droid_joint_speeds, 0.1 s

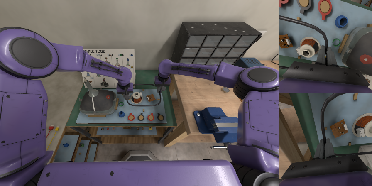R joints 104 31 61 87 -53 -82 71, 552 -150 837, 0 0 -100, -4 100 0, 9. L joints 130 1 28 96 -20 -49 59, 497 79 838, 1 0 -100, -4 100 0, 9. Torso joints 696. Base. Camera 124 -2 1402, 58 -1 -81, -1 -100 0

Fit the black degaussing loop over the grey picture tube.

[0.29, -0.03, 0.28, -0.07, 0.63, -0.29, 0.04, 1.00, 0.57, 0.79, 0.02, 0.37, 0.18, -0.34, -0.28, 1.00, -0.003, 0.000, 0.000, 0.00]
